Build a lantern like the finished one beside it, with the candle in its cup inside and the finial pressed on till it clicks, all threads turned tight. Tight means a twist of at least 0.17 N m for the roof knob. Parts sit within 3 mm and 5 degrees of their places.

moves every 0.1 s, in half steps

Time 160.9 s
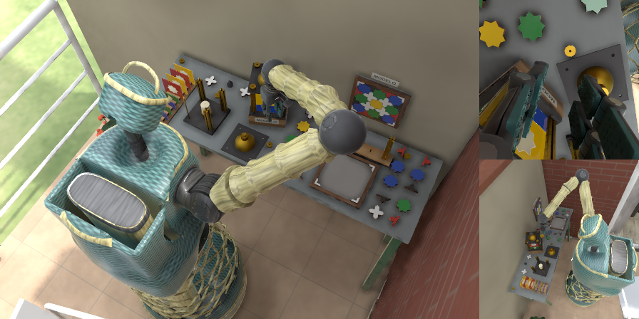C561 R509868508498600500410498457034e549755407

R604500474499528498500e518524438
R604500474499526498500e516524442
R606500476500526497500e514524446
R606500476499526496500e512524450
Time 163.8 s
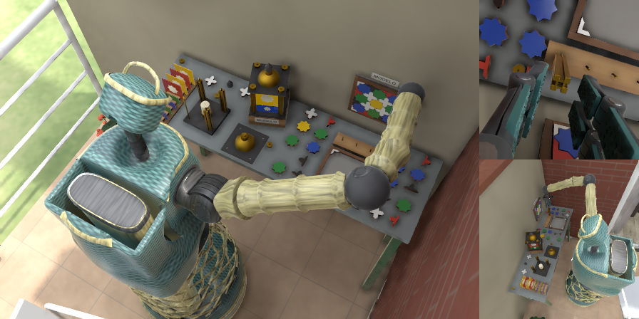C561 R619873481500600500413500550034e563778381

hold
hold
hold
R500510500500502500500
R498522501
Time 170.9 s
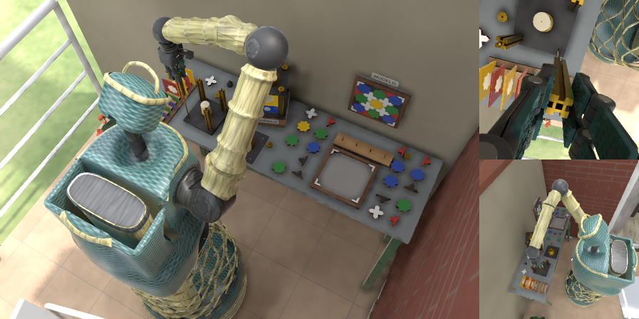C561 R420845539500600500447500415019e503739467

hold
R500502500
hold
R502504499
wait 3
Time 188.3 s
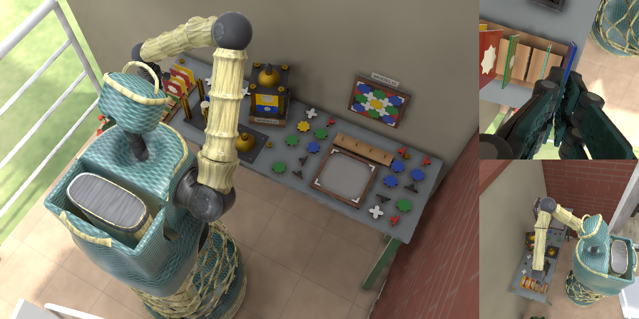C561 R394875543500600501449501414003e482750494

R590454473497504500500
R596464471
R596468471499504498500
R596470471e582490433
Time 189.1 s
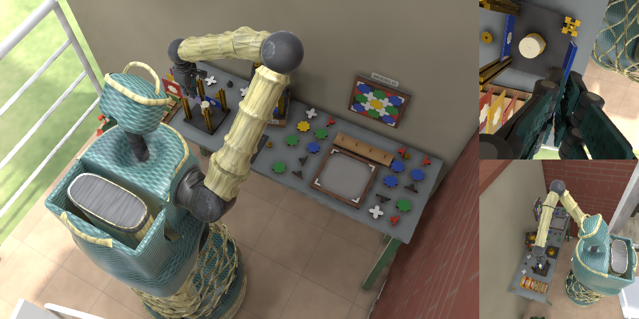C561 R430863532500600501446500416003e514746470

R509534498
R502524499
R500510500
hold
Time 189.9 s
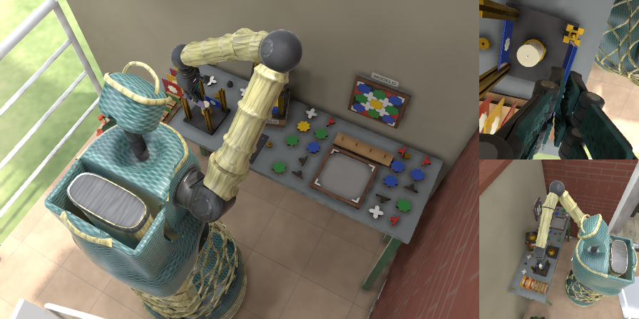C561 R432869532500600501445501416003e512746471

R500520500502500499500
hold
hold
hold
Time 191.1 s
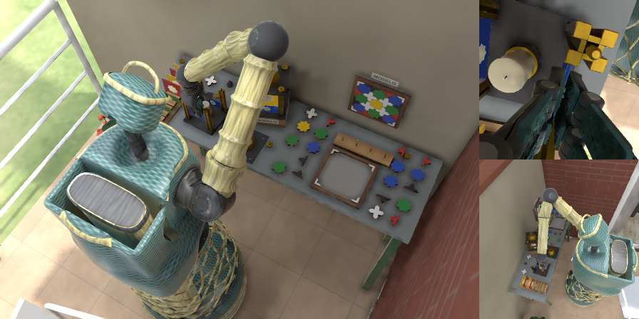C561 R432894532501600502445502416003e505752487

R499564498500498500500
R500544500
R500528500
R500514500
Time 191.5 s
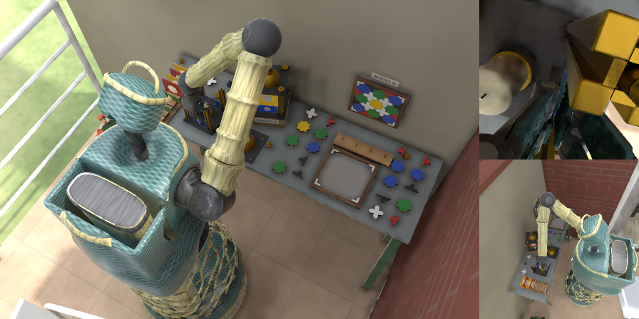C561 R432904532501600502446502416003e500756493

hold
hold
R500502500500500500510
R500502500500500500508
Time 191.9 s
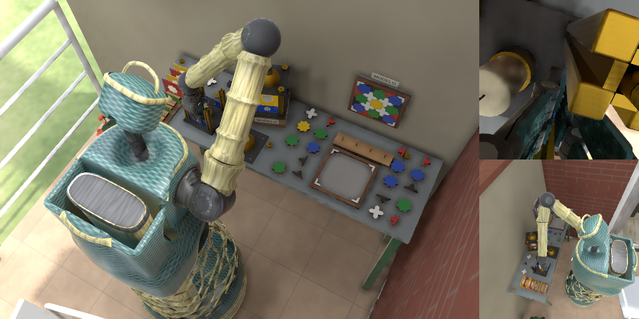C561 R432905532501600502446502416003e500756493

hold
hold
R500494500
R500480500
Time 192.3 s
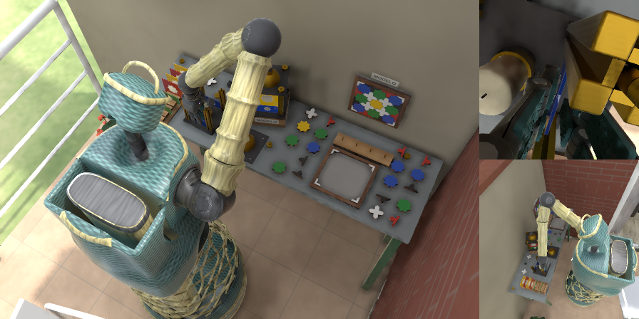C561 R432904532501600502446502416014e500756493

R499456498
R499428498e534478453
R500410500e543476441
R500402500e539474439
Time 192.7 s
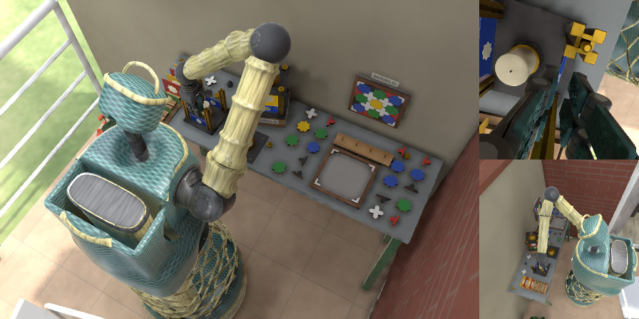C561 R432887532501600502446502416014e506751484

R495412504e529478449
R488428507e514484466
R471456515e492492493
R448478525e468500525
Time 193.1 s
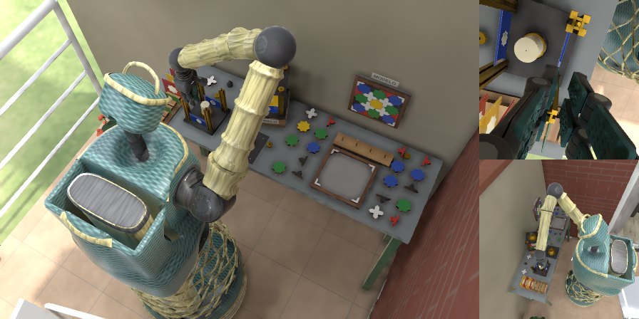C561 R427873534501600502446502416014e509747476

R427494537498498501500
R412500543498496501500
R406502545498496501500
R406502545500496500500e429518558
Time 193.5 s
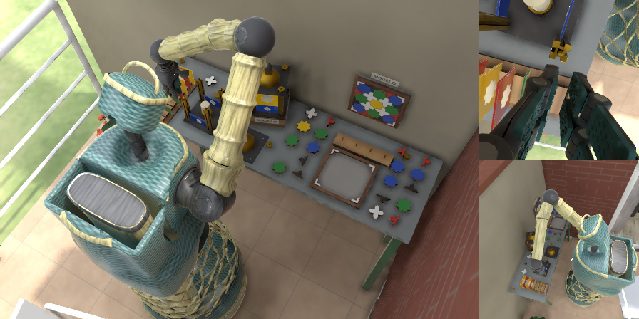C561 R409872543501600501448501414014e495749487

R410512545500496500500
R417528540500496503500
R433548532
R453564521501498502500e449534548
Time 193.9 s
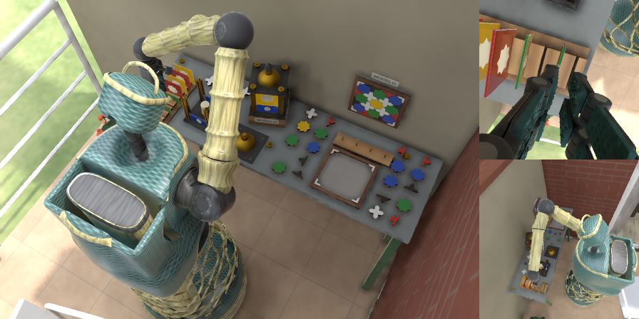C561 R392879551500600500450500413014e480754499

R473576514e460536544
R491582507e468532537
R498574501e475526530
R500554500e482520519
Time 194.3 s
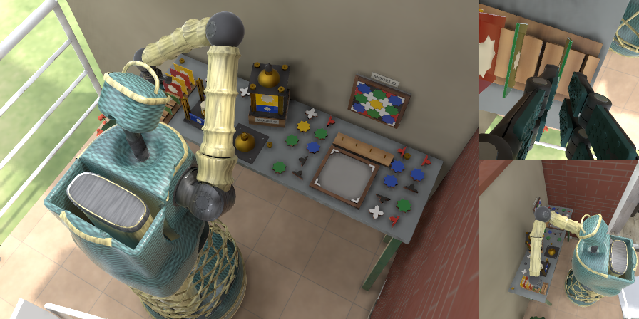C561 R390894552500600500451500413014e473761508

R500532500
hold
hold
hold
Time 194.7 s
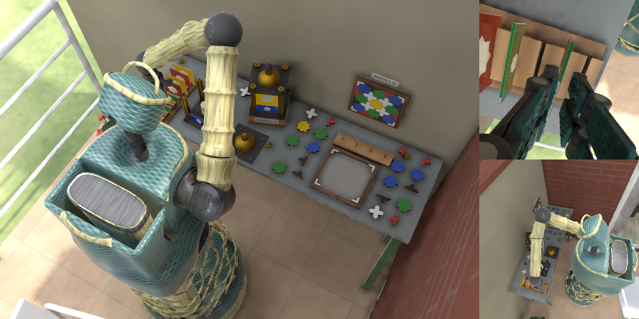C561 R390898552500600500451500413014e472763509

R499502498
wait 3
R499512498
R499522498
R500530500
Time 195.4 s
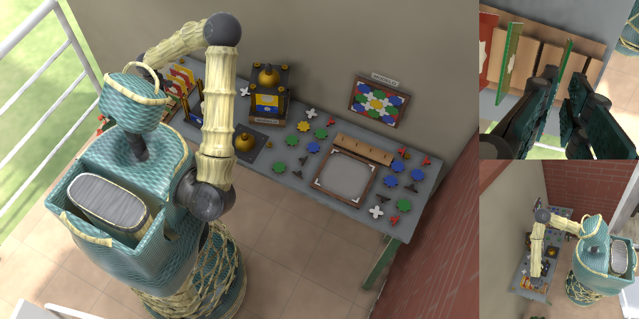C561 R390900552500600500451500413014e470764510

R501532502
R501530502
R500524500
hold
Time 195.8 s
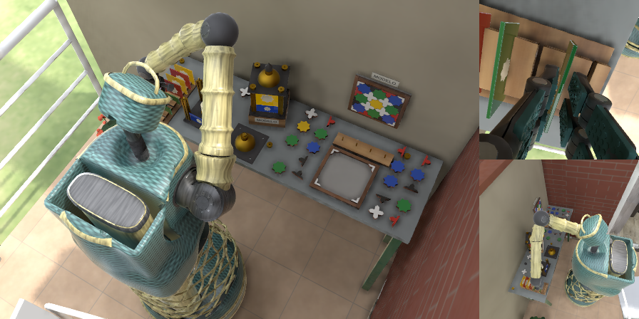C561 R390905552500600500451500413014e468766512

hold
R500502500
R500502500500500500486
hold
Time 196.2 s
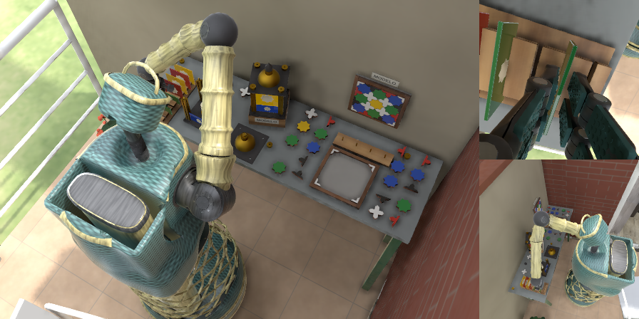C561 R390906552500600500451500413008e468766512

hold
hold
hold
hold
R499488498
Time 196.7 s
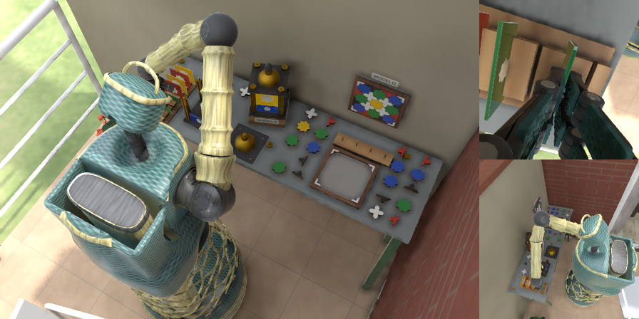C561 R390906552500600500451500413003e468766512

R499470498e515490490
R502446499e526480482
R507428499e533472471
R520418500e544466463
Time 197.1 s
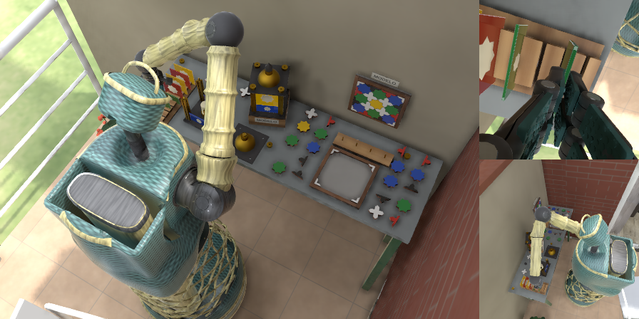C561 R391893552500600501451501413003e473761508

R529420498499498498500e552470462
R532436498500478500500
R530456499498456501500
R532466498497440500500
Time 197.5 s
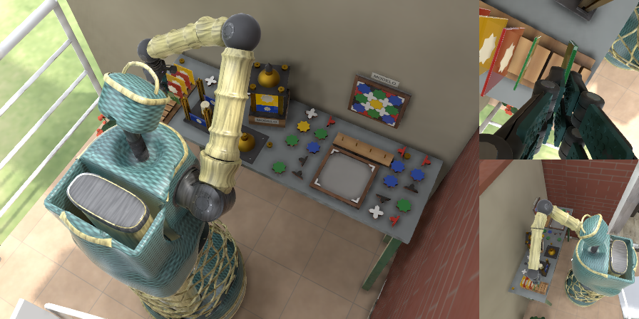C561 R398880552500600500471500404003e485758502

R537468499499434498500e573526496
R544468498500432500500e581530493
R553466499500432500500e583530489
R557466498500430500500e582530484
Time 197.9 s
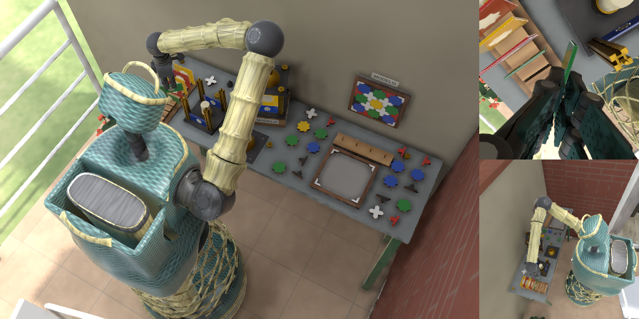C561 R408872551500600500521500402003e502764500

R557466498500430500500e579532481
R557466498500430500500e577532478
R556466497499432498500e570532479
R549472497499432498500e559532482
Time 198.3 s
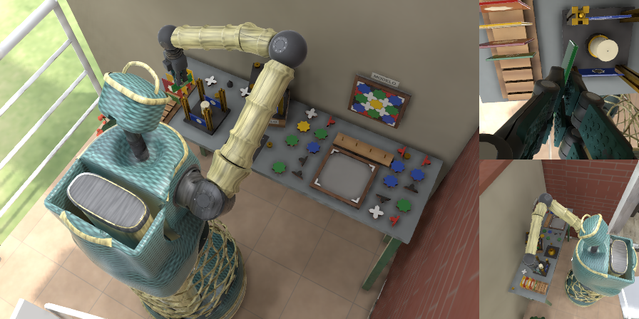C561 R420864551500600500567500426003e519771495

R537484499499438498500e547532489
R528498501500458500500e535526493
R526512500500478500500e526518495
R517524499500490500500e513514500
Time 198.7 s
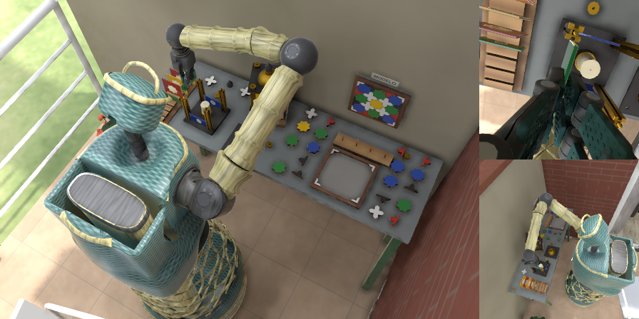C561 R427864551500600500585500447003e528777493

R507532499e505514506
R500524500e499508506
Re500502503
hold
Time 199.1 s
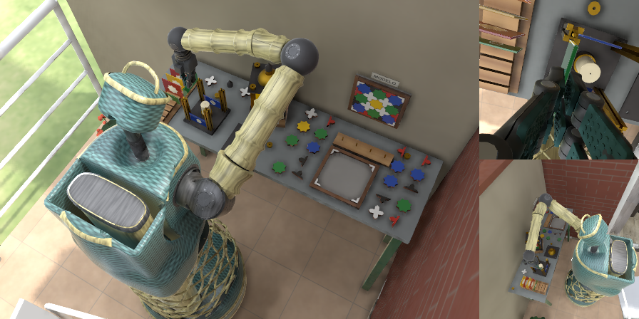C561 R427868551500600500585500448003e529779494

hold
R500510500500500497500
R498518501499500496500
R498520501
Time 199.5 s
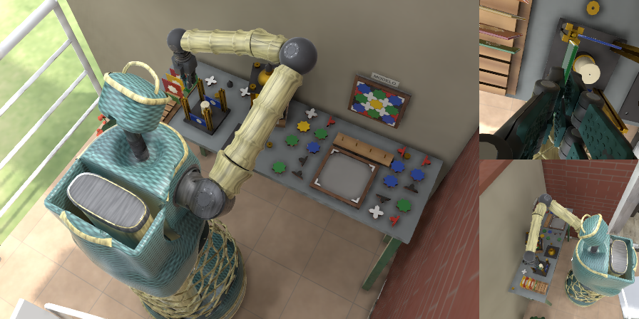C561 R427870551502600499585498447003e528779495

R498518501
R500512500
hold
hold
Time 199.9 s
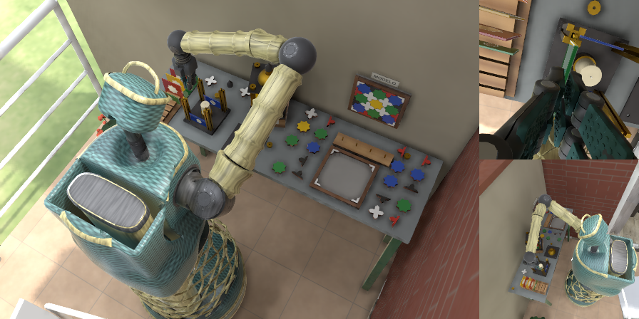C561 R427872551502600499585498447003e527779496

R500518500
R500538500e498518514
R500564500e497530522
R500582500e494536528
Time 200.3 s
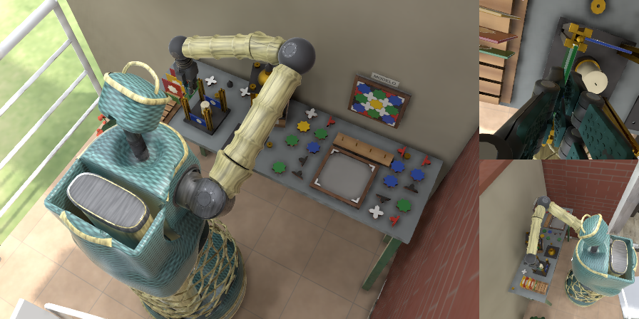C561 R427882551502600499585498448003e527783499

R499592498e493540531
R499588498500500500500e493542531
R500578500e493536526
R500566500e494532522
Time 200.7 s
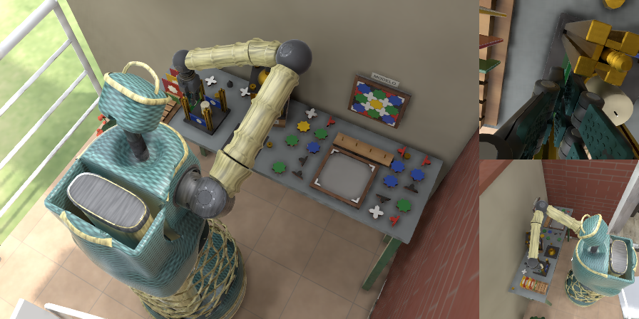C561 R427898551502600499585498447003e525791505

R500546500e497522515
R499530498e497512510
Re500504503
R500504500
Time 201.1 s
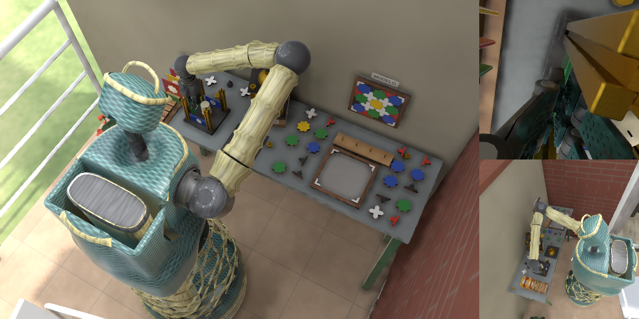C561 R427905551502600499585498447003e525794507

hold
hold
R500502500500500500510
R500502500500500500508
hold
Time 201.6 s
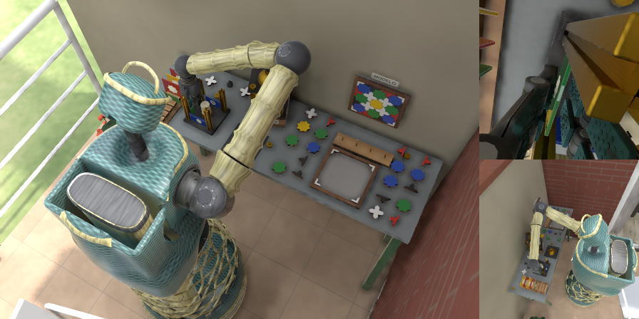C561 R427905551502600499585498447014e525795507

hold
R499492498
R499476498
R500448500e502474483
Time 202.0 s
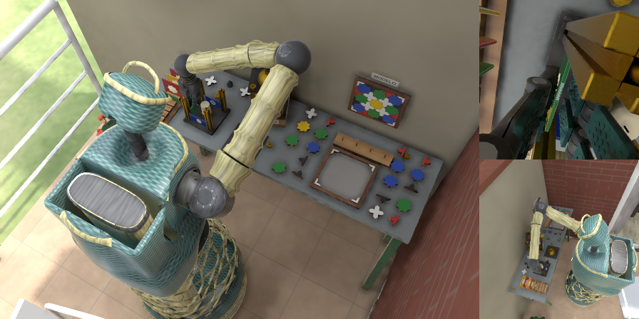C561 R427902551502600499585498447014e525793506

R498420501e506462472
R500402500e507456467
R499396498e506454465
R495412504499508498500e497458474
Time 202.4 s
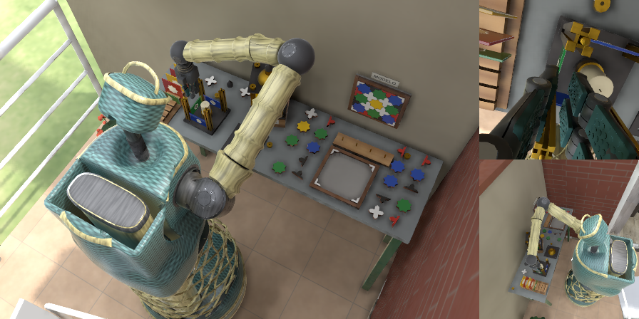C561 R427885551502600499585498447014e527784499

R487444513499520498500e484468490
R480472526500538500500e471474505
R473492537500556500500e458476515
R468504543502568499500e448476521
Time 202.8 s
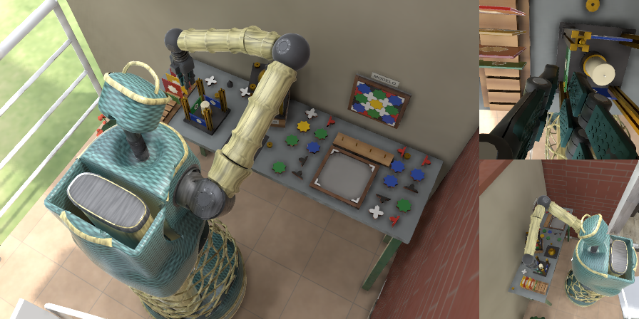C561 R423874556502600499568498427014e521777499

R464510545503572500500
R464508548503574500500
R466508547501574502500e439478520
R464508546501572502500e442484520
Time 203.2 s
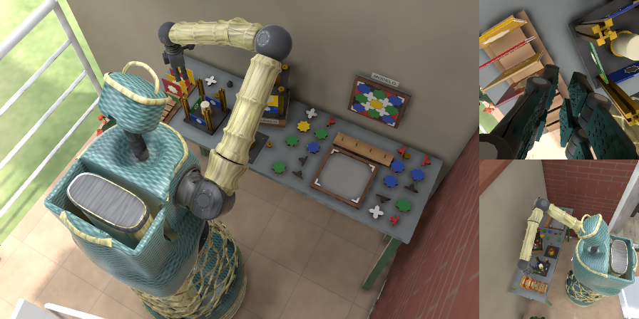C561 R416875566501600499519499402014e507772504

R467508546503572500500e438482518
R469508542503572500500e437480514
R473510534503572500500e443480509
R479516529503558500500
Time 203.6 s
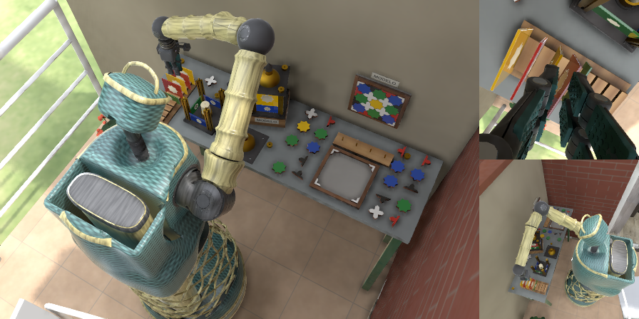C561 R409877575501600500466500406014e494768507

R481528525501538502500
R485536520500520500500
R491540512500508500500
R497532505
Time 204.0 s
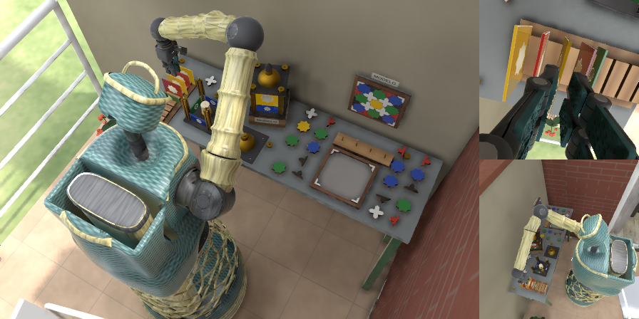C561 R406884579500600499448500414014e487770511

R500516500
hold
hold
hold
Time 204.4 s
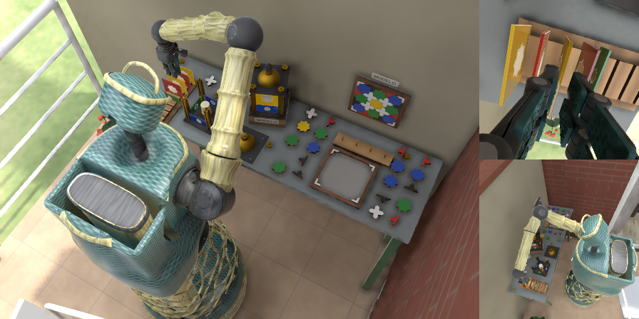C561 R406885579500600500448500414014e487771512

hold
hold
R501500502
hold
hold
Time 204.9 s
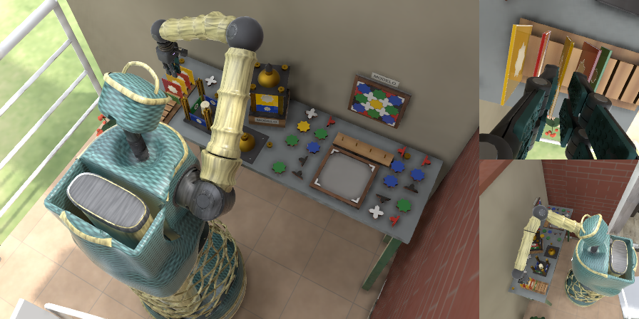C561 R406885579500600500448500414014e487771511

hold
R500512500
R499524498
R499534498e499516511
R500536500e499516511
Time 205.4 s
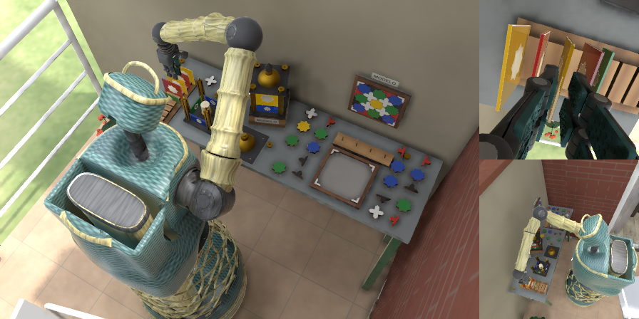C561 R406889579500600500448500414014e487772513

R500532500e497514510
R500524500e496510508
R500514500e498504504
Re498500501
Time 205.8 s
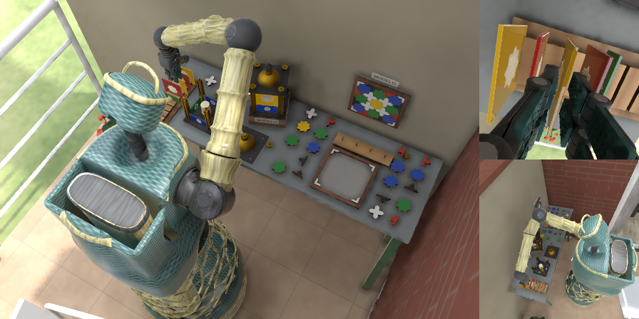C561 R406894579500600500448500414014e486775515

hold
R499500498500500500486
hold
R500502500
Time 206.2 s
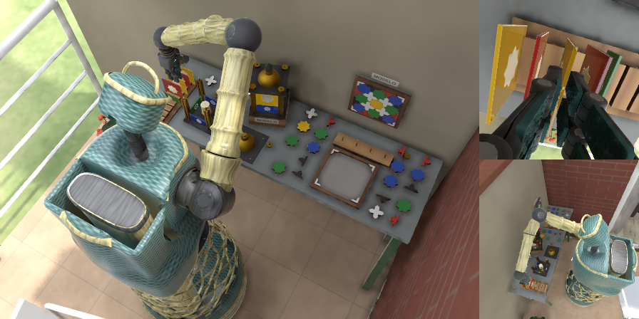C561 R406894579500600500448500414008e486775515

hold
hold
hold
R500486500
R500468500
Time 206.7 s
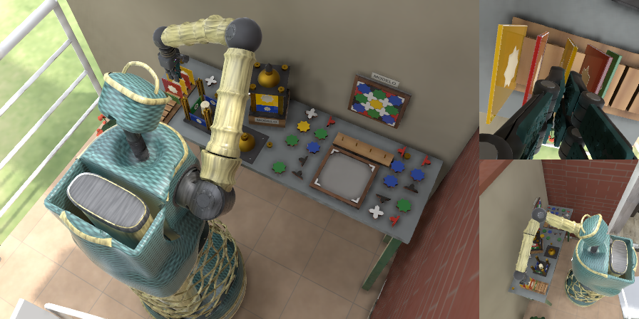C561 R406894579500600500448500414003e486774514

R500440500e510476480
R500420500502500499500e512468473
R500402500e513462467
R503394498e514458463
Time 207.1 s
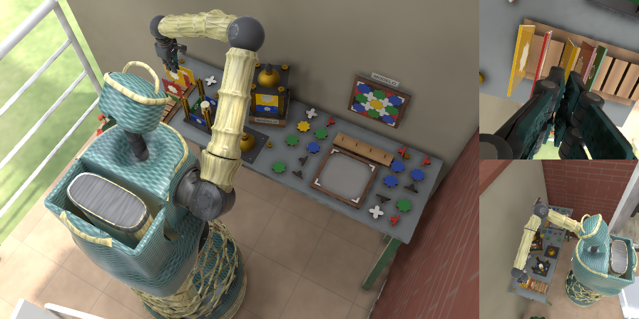C561 R406876579500600501448501414003e489767508

R514396489e522460457
R532406480e535460450
R557426466e554464443
R578448454e570470437
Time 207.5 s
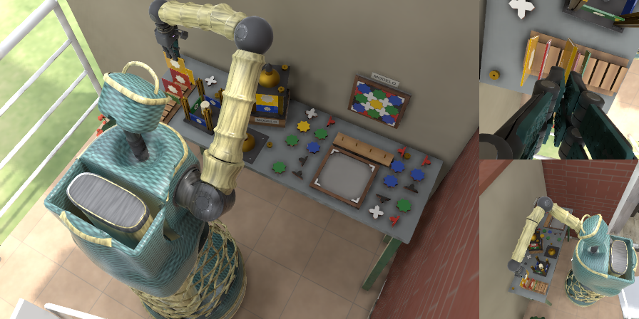C561 R411858576500600501449501414003e496759498

R591470447498502501500e579478436
R595486443e581486434
R597492442e580492430
R594496445e575496431
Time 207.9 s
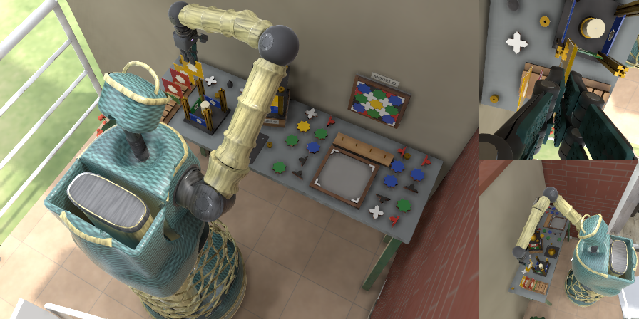C561 R433851563499600501448500415003e514755482

R578504454497502500500e561500445
R557514466e544504463
R532526480e523506484
R514532492e508508501
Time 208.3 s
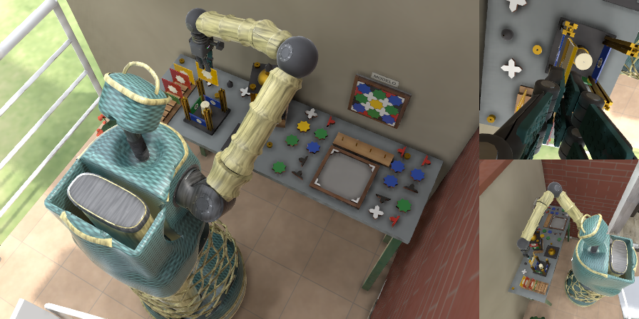C561 R446853555499600500447499415003e524755473

R502524499e501506507
Re501502504
R500502500
hold
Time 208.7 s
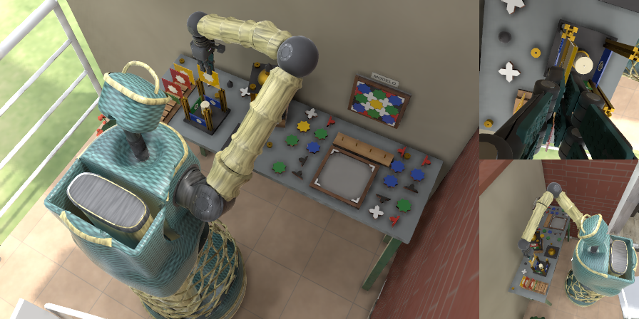C561 R446856555500600499447499415003e525756474

hold
R500510500502500499500
R499516498502500496500
R499520498
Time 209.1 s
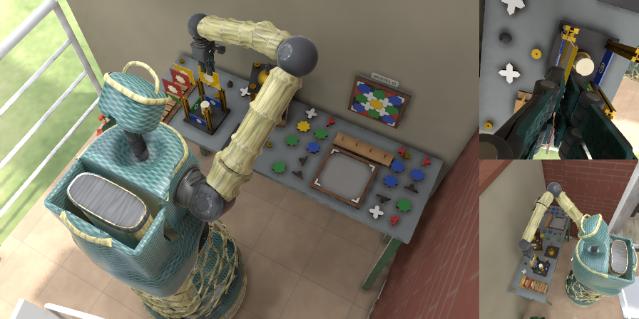C561 R447858555501600500447501415003e524756475

R498518501
R500512500
hold
hold
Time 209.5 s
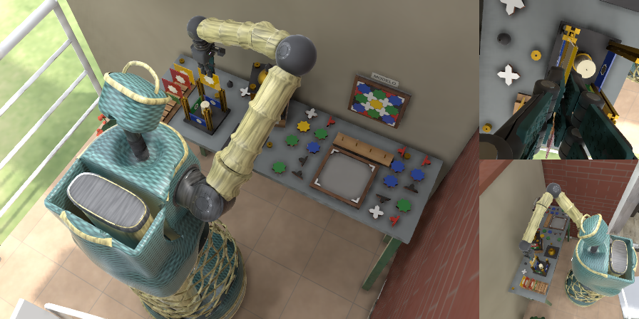C561 R446860555501600500447501415003e524756476

hold
R498518501
R500536500e502514516
R500560500e503522523
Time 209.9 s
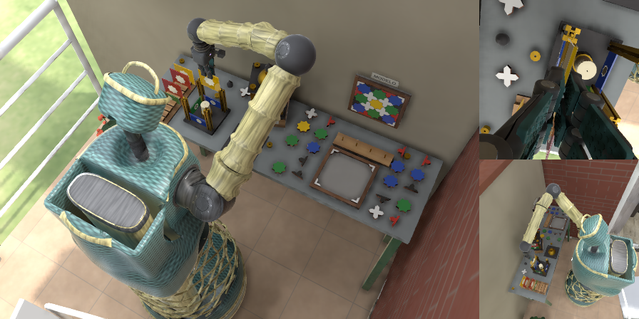C561 R446862555501600500447501415003e524757477

R500576500e499526531
R500576500500500500500
R500560500
R499542498
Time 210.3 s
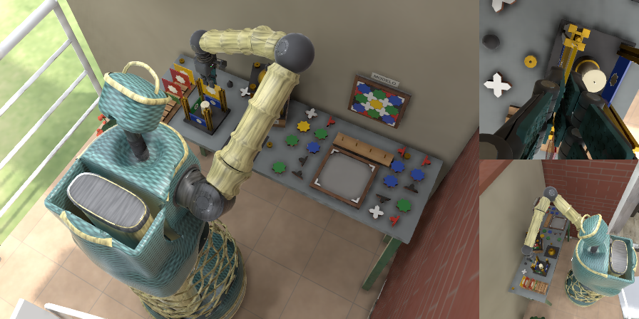C561 R446878555501600500447501415003e523762483

R499526498
R500512500
R500504500
hold
